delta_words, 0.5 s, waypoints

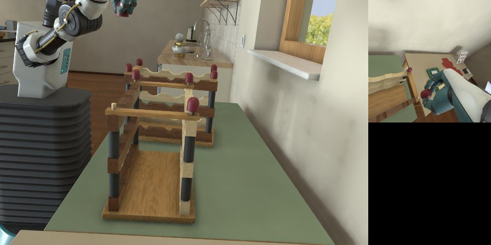R -135 -24 677, 1 100 2, 64 1 -76, 18, tips 15 29 124, 25 63 126, 6 61 125, -10 38 59, -21 39 53. Base. Camera 455, 2 32 95, 100 -7 0

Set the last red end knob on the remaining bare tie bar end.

R right 2 away 2 tipaway 0 close 15t502513496i498491497m500495498r499500500l501500500 B493491486
